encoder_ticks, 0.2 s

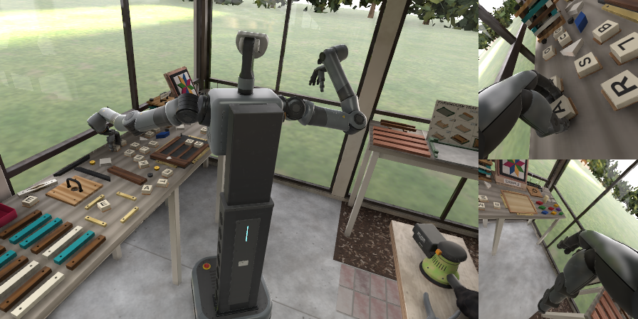R joints -26 73 70 125 93 -98 15, 362 -486 1296, 0 0 -100, 100 0 0, 96, tips 17 -13 122, 29 106 123, 6 107 125, -18 107 121. L joints 31 56 -13 38 89 -60 -62, 570 606 871, -1 1 -100, -92 40 1, 35, tips 16 -22 123, 26 -73 124, 6 -73 124, -13 -41 60. Torso joints 745. Base. Camera -1075 324 1744, 83 -24 -51, -23 -97 8
1747,2877,2843,3474,3106,932,2221,96,17,-13,122,29,106,123,6,107,125,-18,107,121,2402,2682,1904,2485,3063,1368,1344,35,16,-22,123,26,-73,124,6,-73,124,-13,-41,60,745,0,0,2048

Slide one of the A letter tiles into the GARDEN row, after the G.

1747,2875,2845,3475,3106,931,2221,96,17,-13,122,29,106,124,6,107,125,-18,107,121,2374,2704,1912,2545,3063,1361,1383,20,18,-40,119,25,-63,122,6,-63,121,-13,-42,58,745,0,0,2048
